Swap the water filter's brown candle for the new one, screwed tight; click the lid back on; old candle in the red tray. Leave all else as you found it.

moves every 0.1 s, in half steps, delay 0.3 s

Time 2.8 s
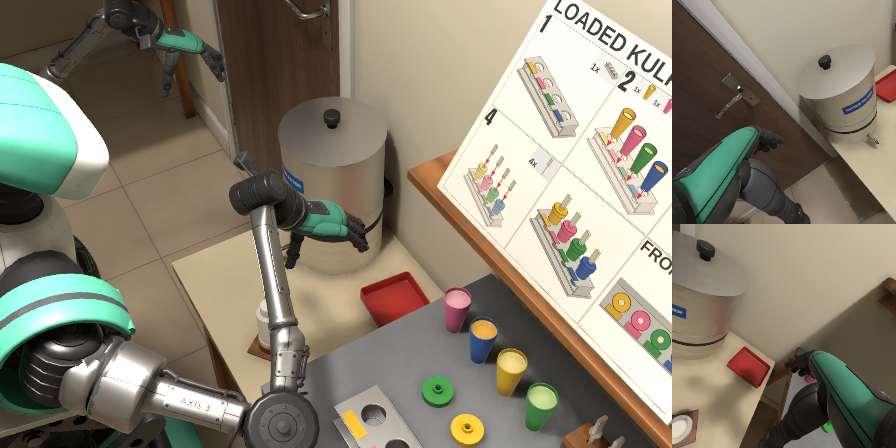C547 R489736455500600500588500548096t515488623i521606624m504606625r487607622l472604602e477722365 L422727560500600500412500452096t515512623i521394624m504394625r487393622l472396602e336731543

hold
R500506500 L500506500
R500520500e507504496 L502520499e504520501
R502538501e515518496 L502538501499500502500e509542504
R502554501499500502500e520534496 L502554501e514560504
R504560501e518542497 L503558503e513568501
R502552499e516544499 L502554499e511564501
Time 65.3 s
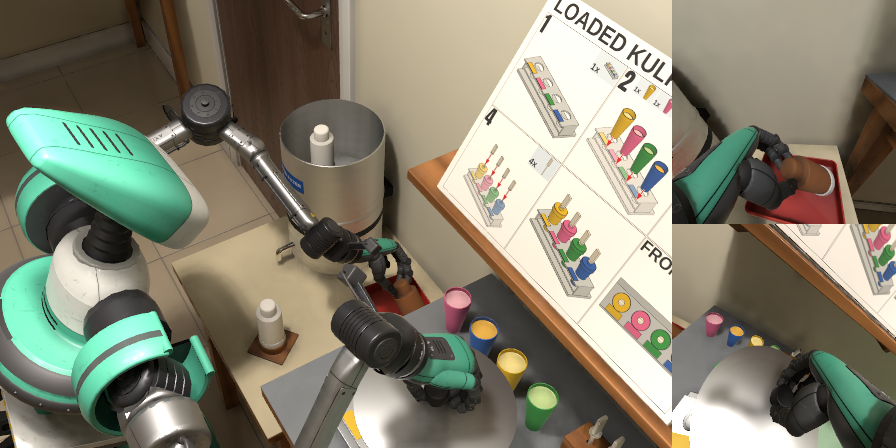C547 R528717377500600500594500533025t515526624i521566625m504566625r488561622l472563609e465731329 L524797484539587471440500420020t516471624i525433625m506438625r490457555l478458551e433726533

L476542517
L484538511e497512505
L491526505
L496510501t501470488m500508496
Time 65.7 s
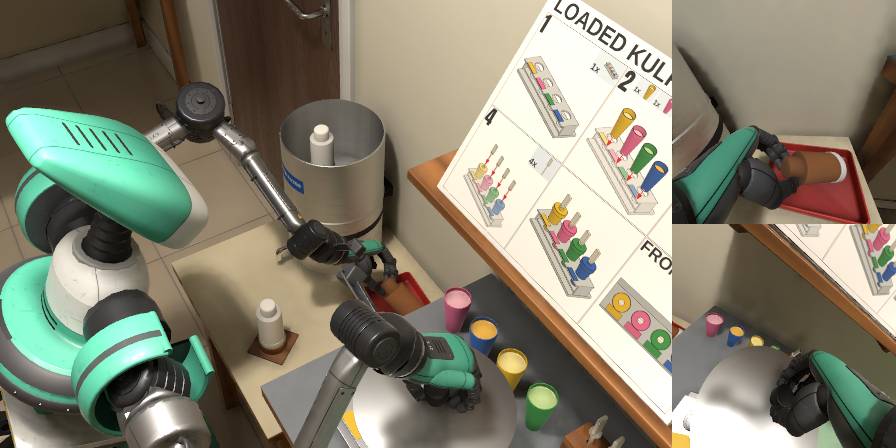C547 R528717377500600500594500533025t515526624i521566625m504566625r488561622l472563609e465731329 L519803488540587471440500420020t519470624i521431625m506439625r490457555l478458551e429728538

hold
hold
Lt500471488
L500502500t500485495i499512497m500504498
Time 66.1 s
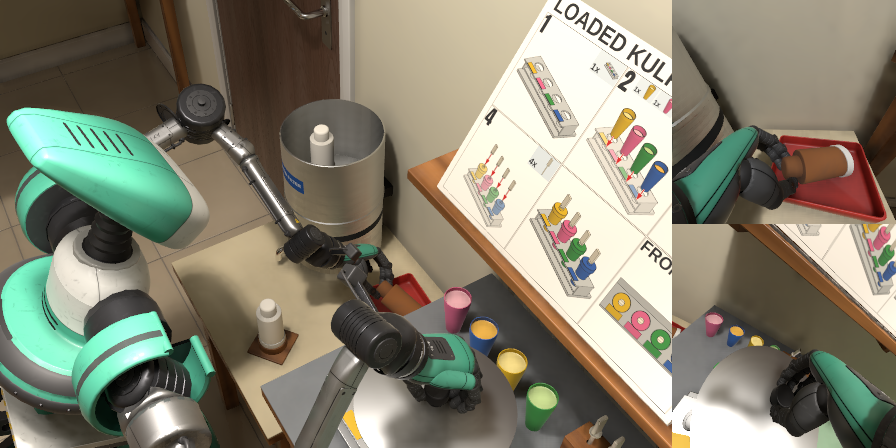C547 R528717377500600500594500533025t515526624i521566625m504566625r488561622l472563609e465731329 L517808490539587471440500420020t518470624i522431625m507438626r490457555l478458551e428730539

Lt501500500i501500500m499500500
L500502500t501501500i500499500m500499500
L500502500t501502500i500498500m500498500
Li499498500m500498500
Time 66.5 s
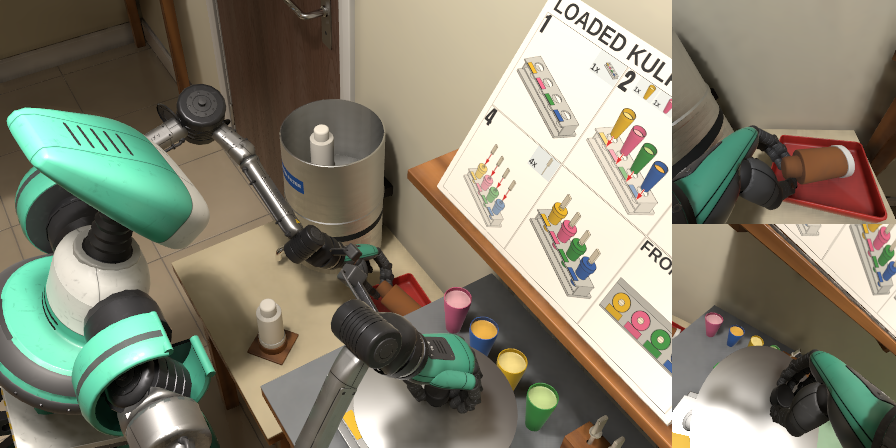C547 R528717377500600500594500533025t515526624i521566625m504566625r488561622l472563609e465731329 L517808490539587471440500420020t516470624i522431625m507437626r490457555l478458551e428730539

Lt500502500i500498500m500497500
L498490501t499509500i500492500m500488499r500502504l500501503
L498474501502500501500t499514500i501487500m500482498
L496446499504500505500t499512501i501490500m500481498r500502507l501502506
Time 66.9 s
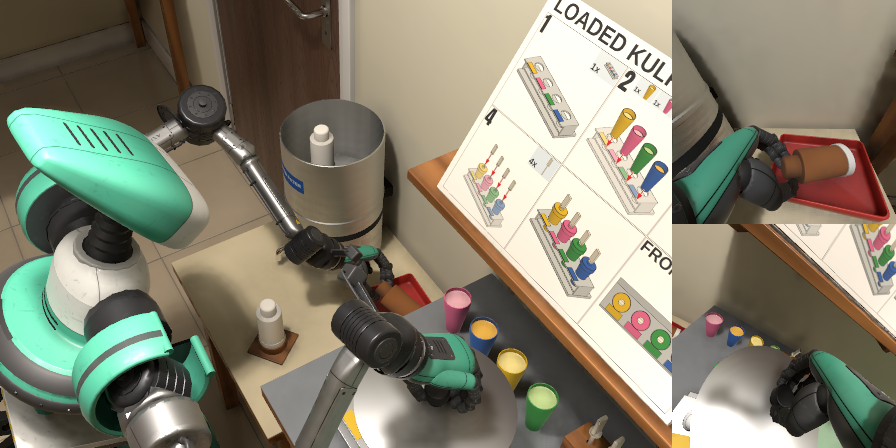C547 R528717377500600500594500533025t515526624i521566625m504566625r488561622l472563609e465731329 L517809490539588471440500420025t517472624i522428625m506435626r490457555l478458551e428731539

L493422498504502507500i501496500m500493500r500500504e488448501
L481408493510508512500t499503500i501502500m500501501r500500504l500500503e485434498
L464406483516516520500i501503500l500500502e482428495
L446414472522524525500r500500502e481434493
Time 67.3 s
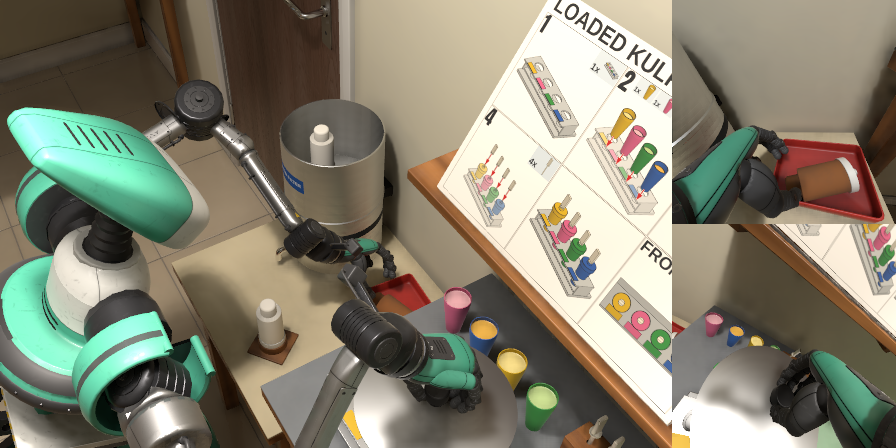C547 R528717377500600500594500533025t515526624i521566625m504566625r488561622l472563609e465731329 L516802490537589472440500420054t516485624i523417626m506416624r490459561l478460556e428728539

Re500500500 L434424465525532528500m500501500r500500502e479436491
L422436460524538526500l501500501e477444492
L417446457523544523500r500501501e472452497
L410460455521548517500e468462505
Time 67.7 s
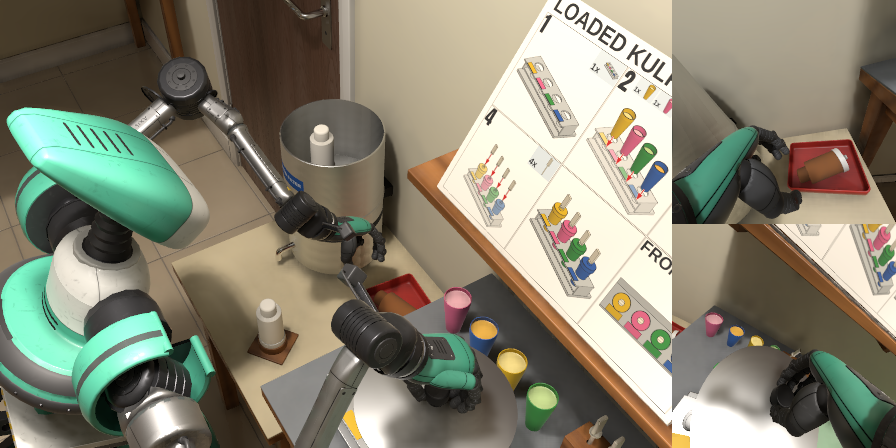C547 R528717377500600500594500533025t515526624i521566625m504566625r488561622l472563609e465731329 L508784486522595480431501428052t515487624i524419626m506419625r490459564l478461558e424714538

L406476454520550513500e467470509
L404492455515548510500e470478511
L402510455512542507500e479486506
L407528458510530506500e493494504
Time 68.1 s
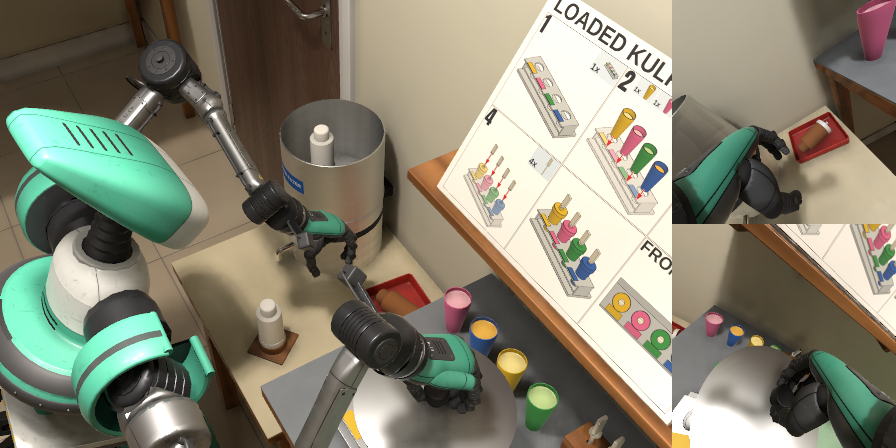C547 R528717377500600500594500533025t515526624i521566625m504566625r488561622l472563609e465731329 L492775479506599491415500448052t515487624i524420626m506419625r490459566l479461559e419704538

L419540463505518503500e508500491
L435542471
L453536480501502502500
L472522489
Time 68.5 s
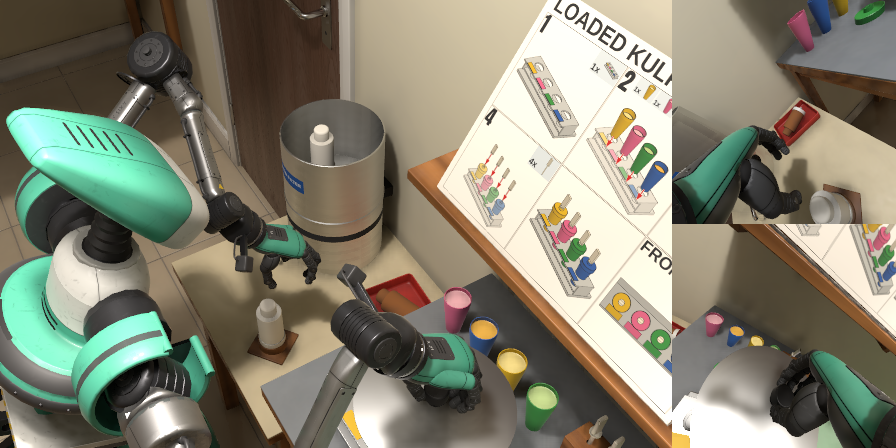C547 R528717377500600500594500533025t515526624i521566625m504566625r488561622l472563609e465731329 L471777470500600500403500475052t515487624i524420626m506419625r490460566l479461559e414701539

L488510495
hold
hold
hold
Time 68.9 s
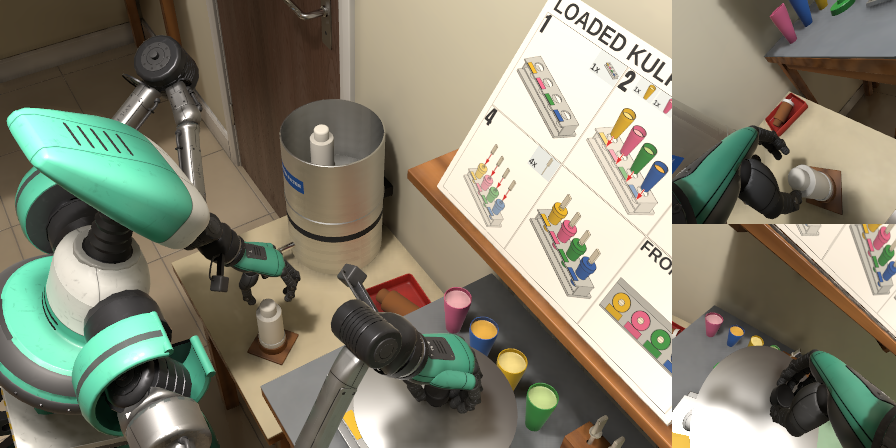C547 R528717377500600500594500533025t515526624i521566625m504566625r488561622l472563609e465731329 L463783466500600501403500477052t515487624i524420626m506419625r490460566l479461559e417702537

hold
hold
L500500500
L500502500
hold
L498500501
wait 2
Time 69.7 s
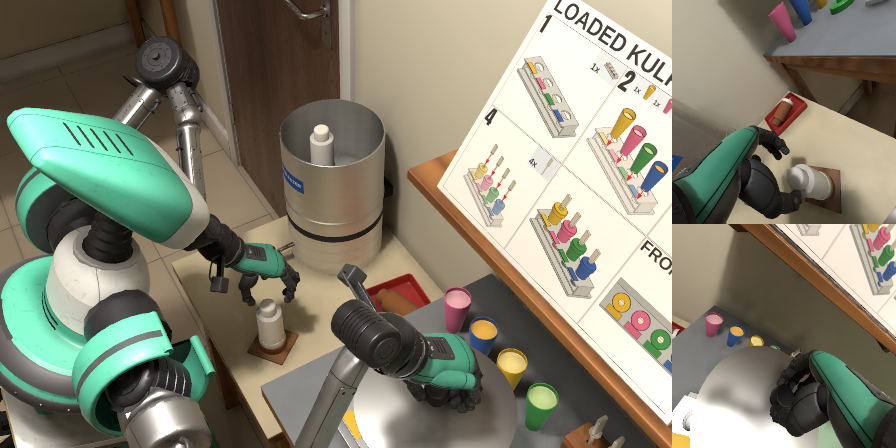C547 R528717377500600500594500533025t515526624i521566625m504566625r488561622l472563609e465731329 L463784466499600501403499477052t515487624i524420626m506419625r490460566l479461559e418702537

L494514500499500498500t500494500i500506500m500506500
L490530501t500489500i500511500m500511500
L492538500498500499500t500488500i500512500m500512500
L496530499t500490500i500513500m500512500
L498518499t500491500i500506500m500506500
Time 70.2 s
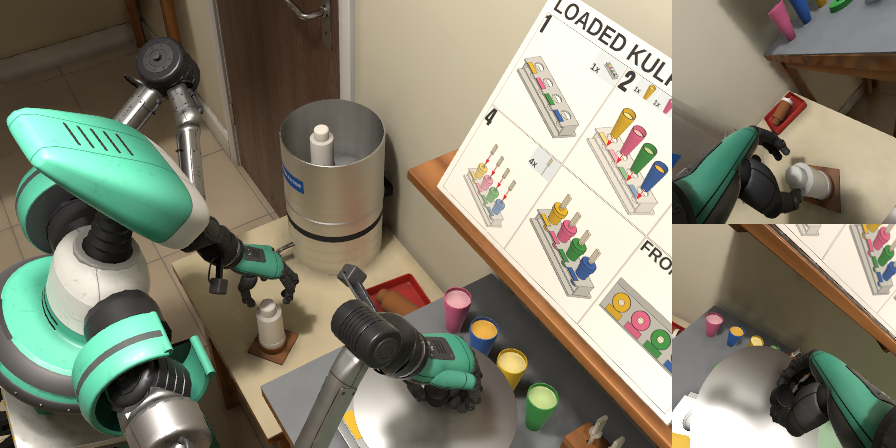C547 R528717377500600500594500533025t515526624i521566625m504566625r488561622l472563609e465731329 L462786466500600500403500477046t515484624i524423626m506422625r490460566l479461559e418702537

Lt500492500i500501500
Lt501490498i499506498m500505498r500500499
Lt502479493i498513496m499512495r500500497l500500497
Lt503470487i497519493m499517492
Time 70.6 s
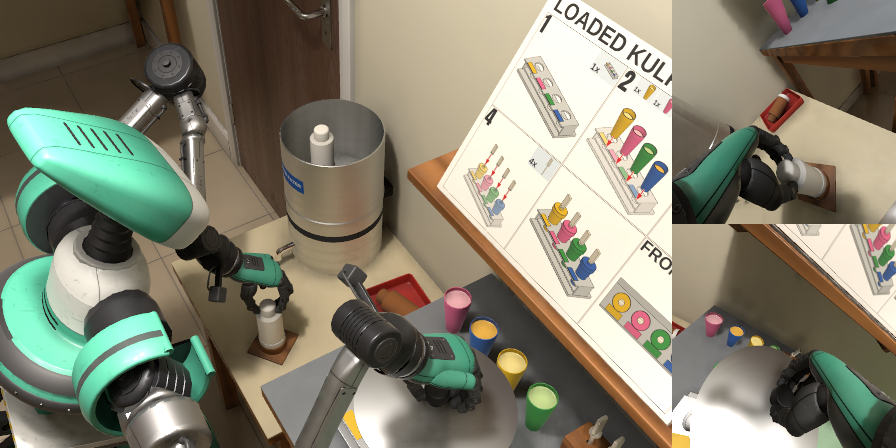C547 R528717377500600500594500533025t515526624i521566625m504566625r488561622l472563609e465731329 L461791466500600499403500477025t515474625i524434626m506434626r490460566l479461559e421706537

Lr500500497
Lt503468487i497519494m500518493r500500497l501500498
Ll501499498
Lr500500497l500499498
L500498500
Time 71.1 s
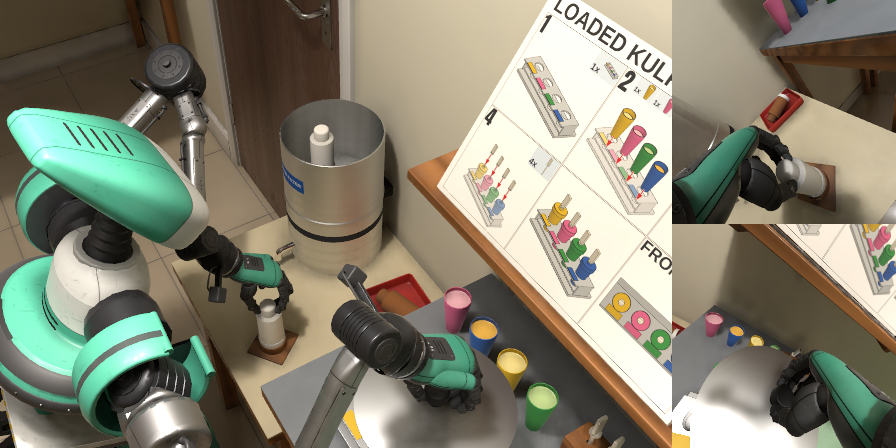C547 R528717377500600500594500533025t515526624i521566625m504566625r488561622l472563609e465731329 L461791466500600499403500477023t515472624i524435625m506435625r490460563l479460556e421706537

L498482501r500499497l500500498e489484499
L499458502
L503426510500502500500t504467487l500499498
L507404517r499499498
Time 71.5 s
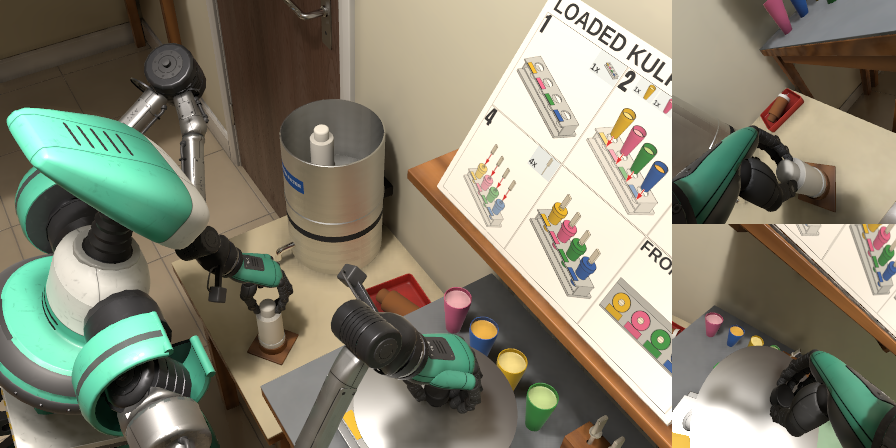C547 R528717377500600500594500533025t515526624i521566625m504566625r488561622l472563609e465731329 L461791466500600500403500477023t515473624i524436626m507435625r491460559l479460554e421706537

L514392527500504500500
L517388537500506500500e430498541
L518388543500506500500r500498499l500500499e436508539
L518390543500506500500e447506527
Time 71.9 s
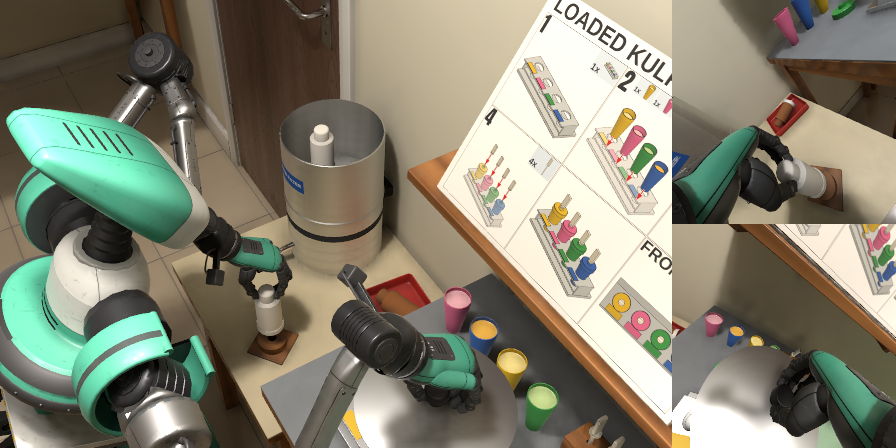C547 R528717377500600500594500533025t515526624i521566625m504566625r488561622l472563609e465731329 L462778468500600500402500478023t515473624i524436626m507435625r490459557l478459552e413701540

L518388541e465512522
L518388541500504500500
L518390541500506500500
L520390542500506500500
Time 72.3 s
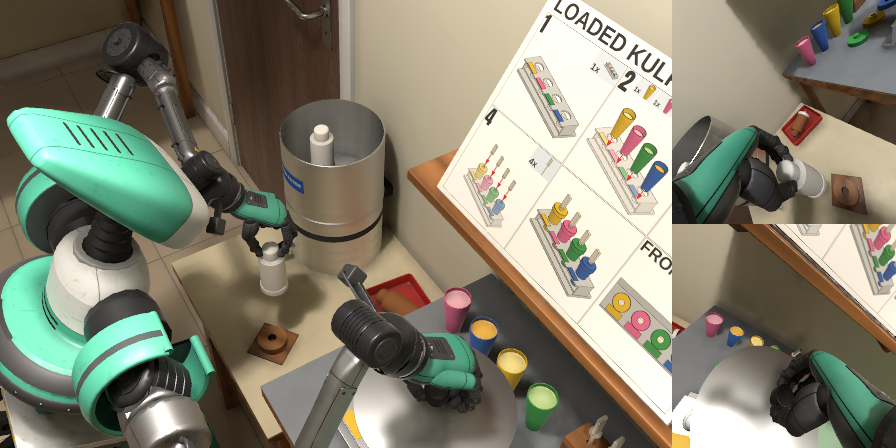C547 R528717377500600500594500533025t515526624i521566625m504566625r488561622l472563609e465731329 L466756476500600500402500482023t515473624i524436626m507435625r490457556l478458551e400701547

L518388543500504500500e498498499
L518388543500504500500
L524396547500506500500
L532402555500508500500
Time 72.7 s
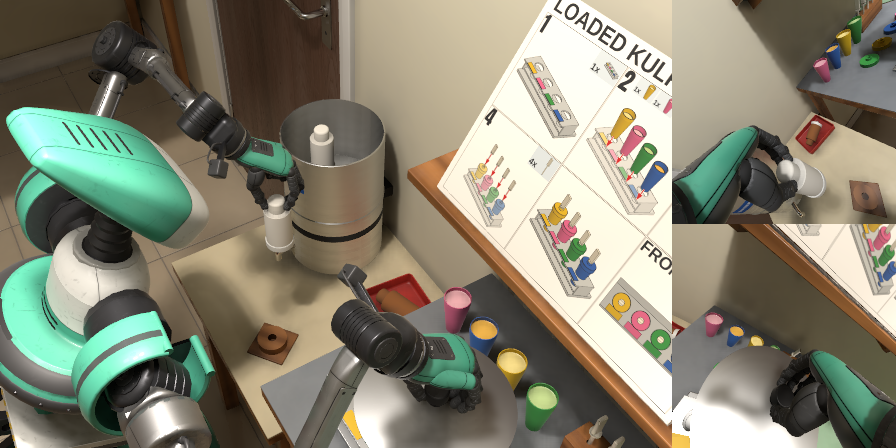C547 R528717377500600500594500533025t515526624i521566625m504566625r488561622l472563609e465731328 L470734485500600500401500485023t515473624i524436626m507435625r490457555l478459551e395701550

L543424571500508500500
L555446582501508498500
L566472592501508498500e516506498
L570486594499510498500e518510499
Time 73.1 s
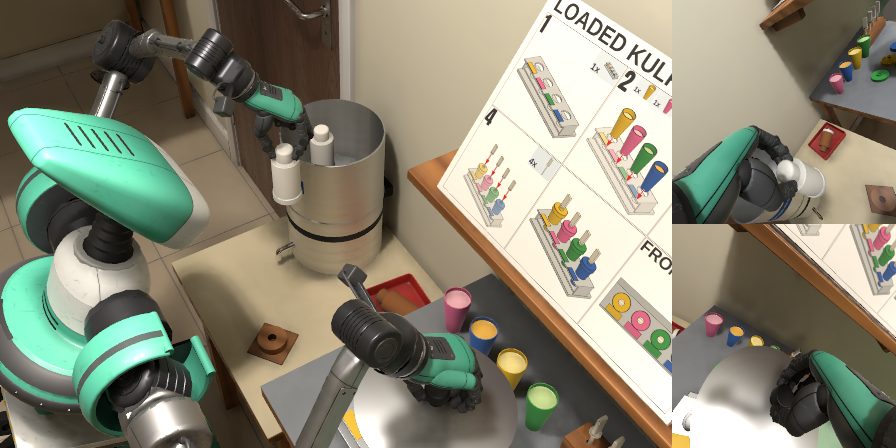C547 R528717377500600500594500533025t515526624i521566625m504566625r488561622l472563609e465731329 L475712495500600499401500489023t515473624i524436626m507435625r490457555l478459551e396700548

L570496594500510500500e524514497
L567506589501508498500e528514496
L552540573501506498500e517526508
L536578548t505467487e500538521
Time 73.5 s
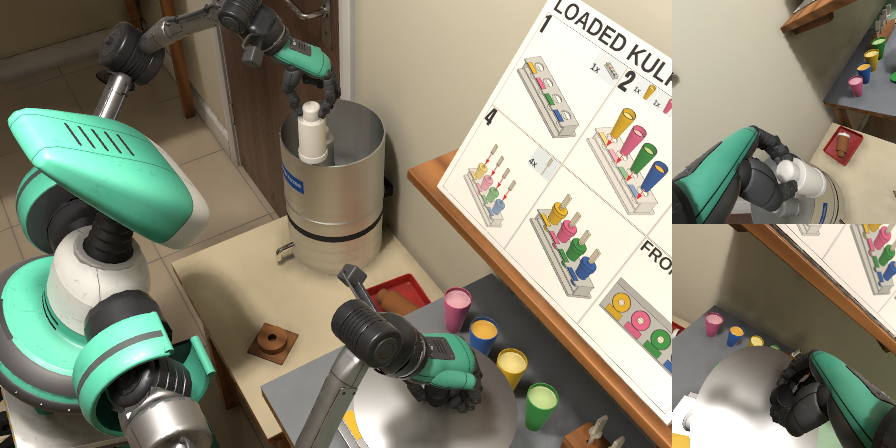C547 R528717377500600500594500533025t515526624i521566625m504566625r488561622l472563609e465731329 L487705512500600499400500495023t515473624i524436626m507435625r490457555l478459551e400701548

L517604524500502500500
L504614507
L500612500
L499604498
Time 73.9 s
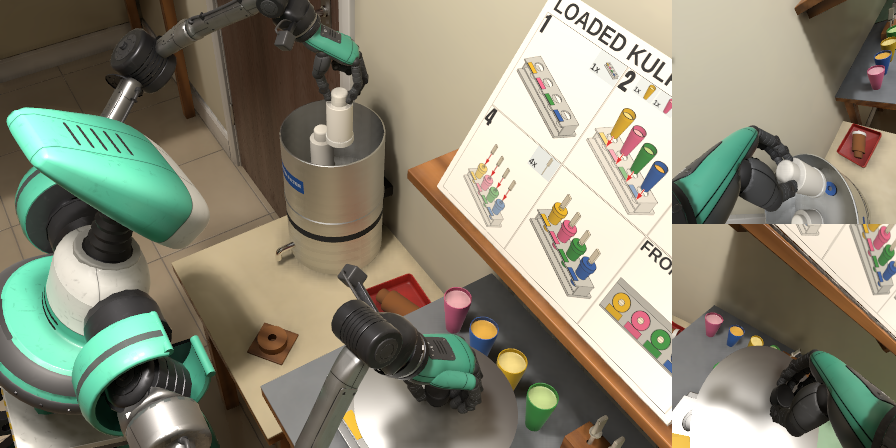C547 R528717377500600500594500533025t515526624i521566625m504566625r488561622l472563609e465731329 L499713527500600499400500500023t515473624i524436626m507435625r490457555l478459551e403706549

L498580499e480528516
L498554499
L498524499
hold
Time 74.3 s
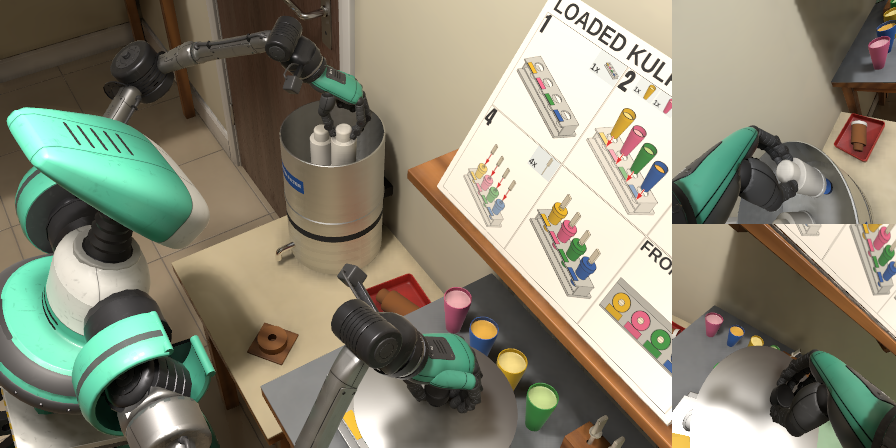C547 R528717377500600500594500533025t515526624i521566625m504566625r488561622l472563609e465731329 L499733528500600500400500500023t516473624i524436626m507435625r490457555l478459551e400717555

L500498500
hold
hold
L499500498
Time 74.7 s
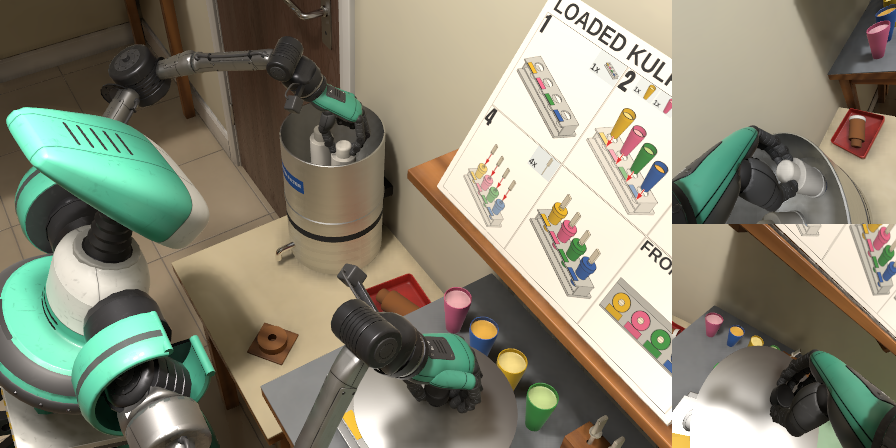C547 R528717377500600500594500533025t515526624i521566625m504566625r488561622l472563609e465731329 L499743528500600500400500500023t516473624i524436626m507435625r490457555l478459551e398719556

L502502499
L502506499
L502508499
L500508500
L498508501
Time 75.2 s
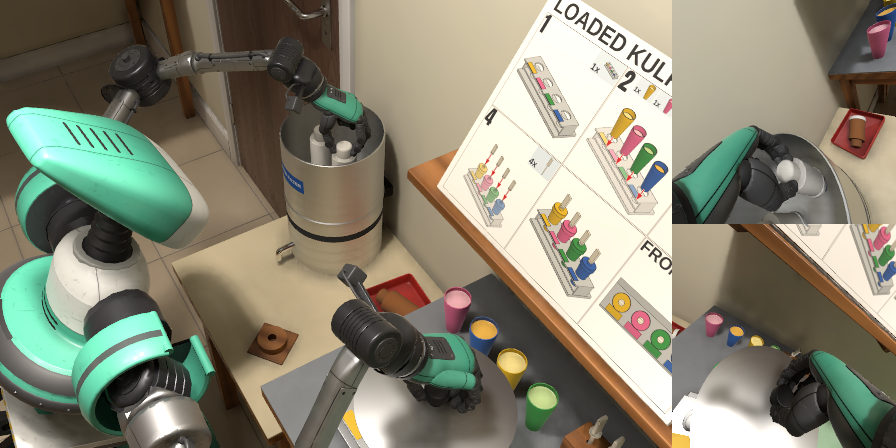C547 R528717377500600500594500533025t515526624i521566625m504566625r488561622l472563609e465731329 L500744528500600500400500500023t516473624i524436626m507435625r490457555l478459551e398719556

L498508501
L498508499
L498508501
L498508501
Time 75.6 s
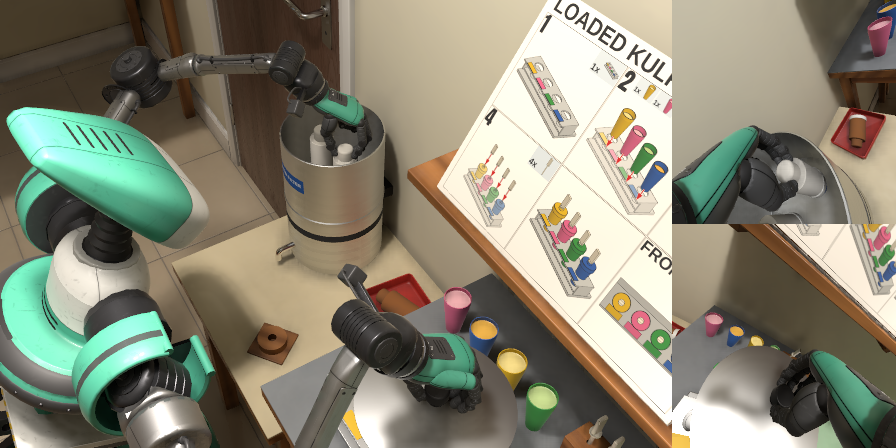C547 R528717377500600500594500533025t515526624i521566625m504566625r488561622l472563609e465731329 L500746528500600500400500500023t516473624i524436626m507435625r490457555l478459551e398720556

L500508500
L499508498
L499508498
L500510500
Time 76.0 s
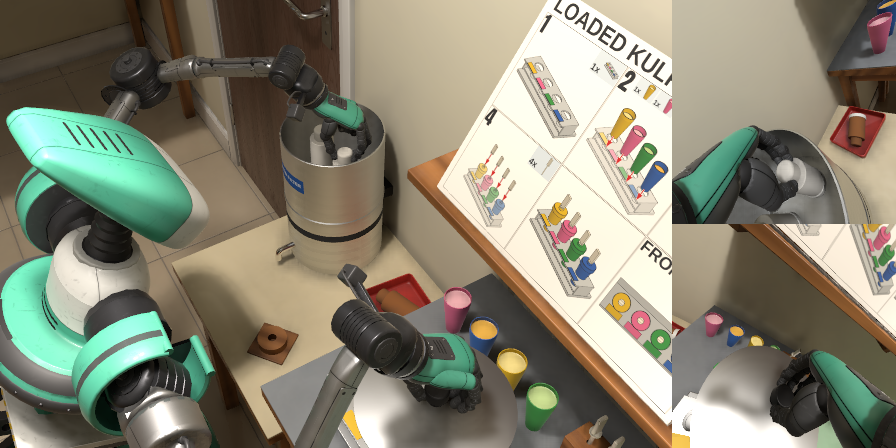C547 R528717377500600500594500533025t515526624i521566625m504566625r488561622l472563609e465731329 L500748528500600500400500500023t516473624i524436626m507435625r490457555l478459551e398721557

L500512500
L500498500500500500500
hold
hold
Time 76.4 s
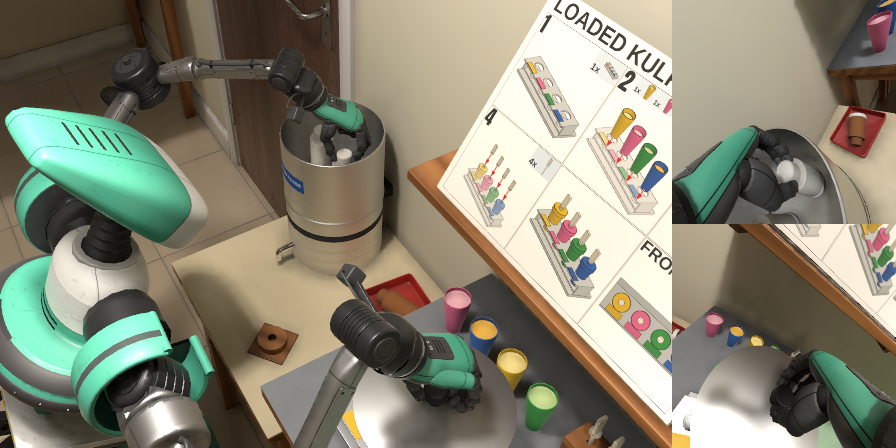C547 R528717377500600500594500533025t515526624i521566625m504566625r488561622l472563609e465731329 L500749528501600500400501500023t516474624i524436625m507436625r490457555l478459551e397722557

hold
hold
hold
L500500500500502500500
